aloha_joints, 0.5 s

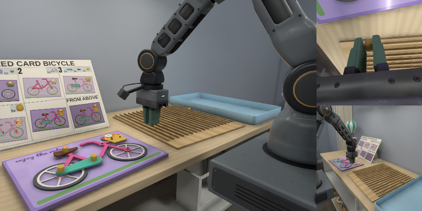R joints -22 23 115 0 41 -71, 439 152 86, 1 0 -100, 100 6 1, 14. Torso joints 465. Base. Camera -81 584 291, 73 -65 -23, -66 -75 2
[-0.383, 0.407, 2.011, -0.008, 0.717, -1.239, 0.15, 0.465, 0.000, 0.000, 0.000]

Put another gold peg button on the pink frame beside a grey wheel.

[-0.624, 0.501, 1.883, -0.002, 0.752, -1.003, 0.00, 0.465, 0.000, 0.000, 0.000]
